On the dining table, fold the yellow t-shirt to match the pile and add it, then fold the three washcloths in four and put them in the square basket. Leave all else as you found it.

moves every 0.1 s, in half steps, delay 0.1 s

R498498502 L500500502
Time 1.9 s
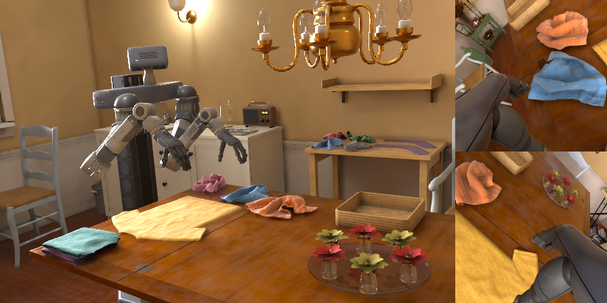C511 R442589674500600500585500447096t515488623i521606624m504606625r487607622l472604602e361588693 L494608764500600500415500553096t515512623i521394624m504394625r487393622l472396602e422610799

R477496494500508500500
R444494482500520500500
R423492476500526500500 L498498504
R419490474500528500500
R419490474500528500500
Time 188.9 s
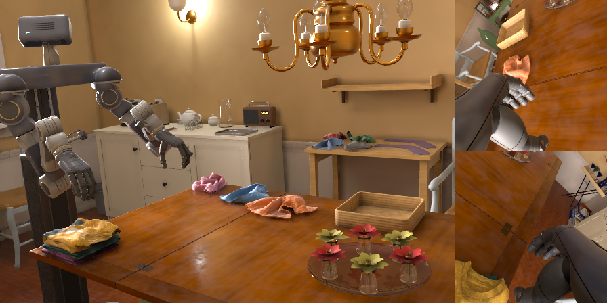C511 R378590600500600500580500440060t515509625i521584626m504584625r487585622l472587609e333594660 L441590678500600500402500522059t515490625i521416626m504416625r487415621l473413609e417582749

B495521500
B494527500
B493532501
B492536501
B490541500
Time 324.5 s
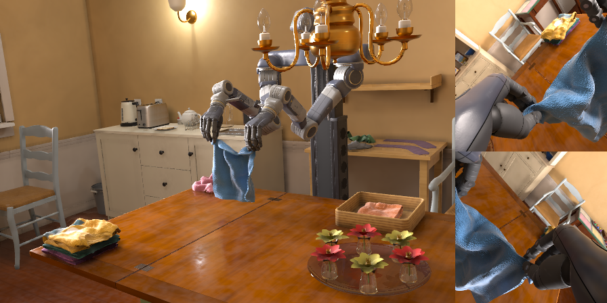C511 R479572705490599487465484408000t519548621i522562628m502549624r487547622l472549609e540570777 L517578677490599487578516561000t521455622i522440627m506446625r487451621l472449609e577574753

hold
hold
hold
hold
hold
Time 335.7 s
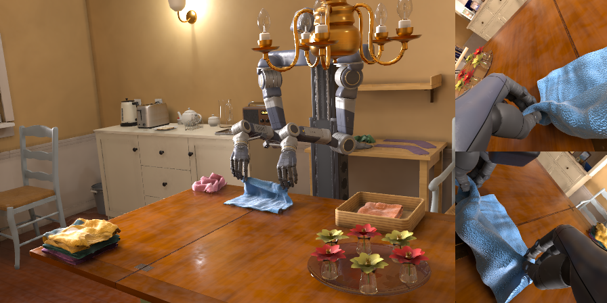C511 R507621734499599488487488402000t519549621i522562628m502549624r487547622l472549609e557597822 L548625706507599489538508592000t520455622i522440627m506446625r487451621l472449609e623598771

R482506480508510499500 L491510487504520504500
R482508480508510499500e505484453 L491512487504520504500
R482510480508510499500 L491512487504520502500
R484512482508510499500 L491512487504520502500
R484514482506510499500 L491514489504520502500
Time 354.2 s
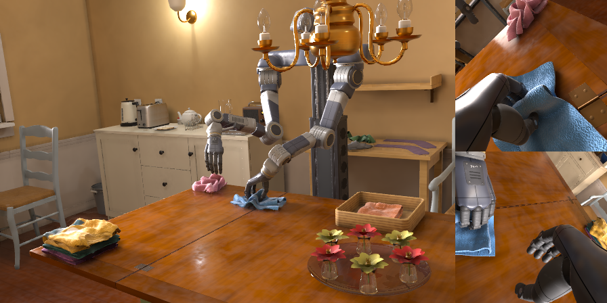C511 R481610736500600500496500400049t515515625i521579625m504579626r487580622l472582610e544584792 L521641714497600502578503438009t516456619i521434624m504431624r488432621l472430609e595585747

Lt499515504i500497500m500498500r500497500l500496500
Lt499520504i500494501m500497501r500495500l500494500
Lt499519503i500493501m500496501
Lt499517503i500492502r500497500
Lt500515502i500493501m500496501
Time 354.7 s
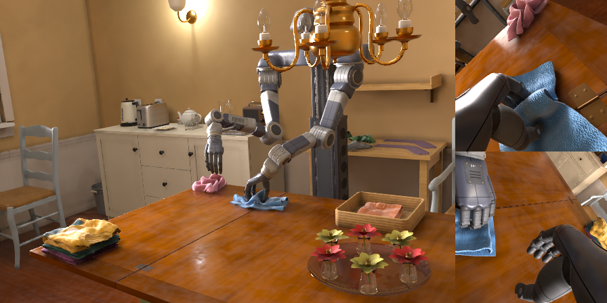C511 R481610736500600500496500400049t515515625i521579625m504579626r487580622l472582610e544584792 L521641714497600502578503438028t515473623i521431625m504429624r488428621l472426609e595585747

Lt500513502i501494501m500497501
Lt500504501i500499500r500503500l500503500
Lt501492499i500505499m500502500r500506500l500506500
Lt502481496i500510498m500505499
Lt503472492i500515497m500507498
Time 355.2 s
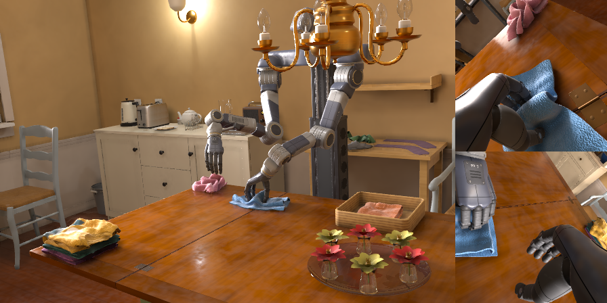C511 R481610736500600500496500400049t515515625i521579625m504579626r487580622l472582610e544584792 L521641714498600501578503438033t515477624i521429625m504427625r488431621l472429609e594585747

Lt504470489i499516496m500508498
Lt502481493m500506499r500502500l500502500
Lt501492498i500508499m500504500r500504500l500504500
Lt501495499i500506499
Lt501499500i500505499m500503500r500504500l500503500
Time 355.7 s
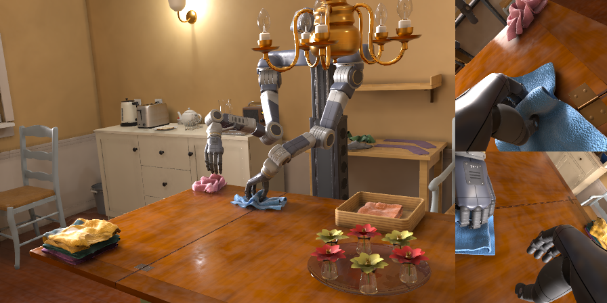C511 R481610736500600500496500400049t515515625i521579625m504579626r487580622l472582610e544584792 L521641714497600502578503438009t516459620i521437624m504434624r488435621l472434609e595585747

Lt500499500i500505499m500503500l500503500
Lt500501501i500503500m500502500r500503500
Lt501493498i500507498m500504499
Lt502486495i500511497m500506499
Lt504474487i499517493m500509497
Lt504474486i499518493m501509497r500502500l500501500
Lt505469482i499522491m501511496
Lt505468481
Li499523491m500512496r500502500l500501500
Lt505468481r500503500l500502500
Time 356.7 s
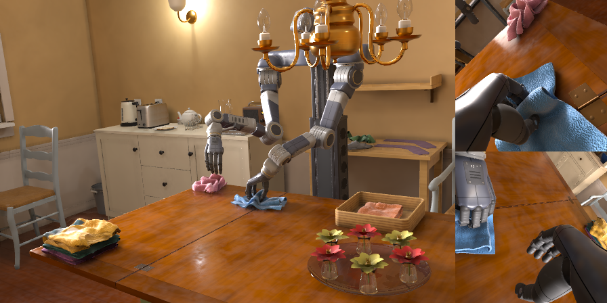C511 R481610736500600500496500400049t515515625i521579625m504579626r487580622l472582610e544584792 L521641714497600502578503438006t515458621i520438625m504436624r487439622l472439609e594585747

Li499524490
Lt506467480m501513495r500503499
Li500525490l500501500
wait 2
Lt504466479m500513495r500503500l500501500
hold
Lt504465479m500513495
hold
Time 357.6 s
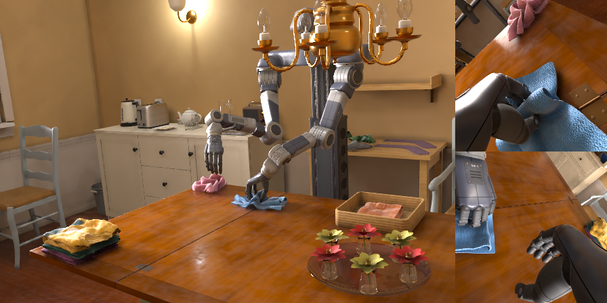C511 R481610736500600500496500400049t515515625i521579625m504579626r487580622l472582610e544584792 L521641714497600502578503438005t517459621i524439625m504437625r487442622l472441609e594585747

L506508503m500513495l500501500
L506504503i495525489
L506500503m500514495r500502499
L506496503r500503499
L504492504t504464478e492498505
Re503496494 L502486504l500501500
L502480502i495526488m501514494
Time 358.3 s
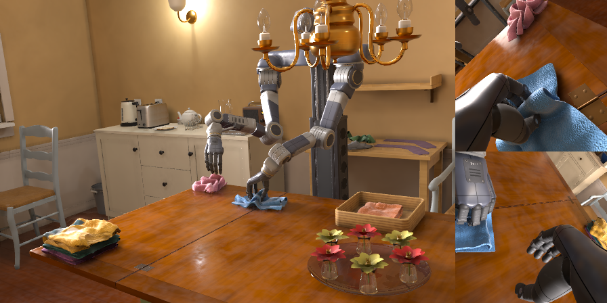C511 R481610736500600500496500400049t515515625i521579625m504579626r487580622l472582610e544585792 L521640714498600502578503438005t518458622i524439625m503438625r487443622l472442609e594586748

L502476502
L502474502r501502500
L502470502500498502500
L502464500502498502500
L502460500502498502500
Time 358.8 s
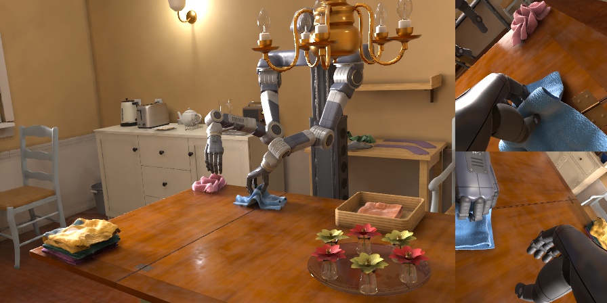C511 R481610736500600500496500400049t515515625i521579625m504579626r487580622l472582610e544584791 L522634714497600502579503438005t517458622i523439626m503438625r487444622l472443609e594586749

L502456500502496504500
L504454500502496504500
L506454499502494504500
L506454499504492504500
L506458499505490506500
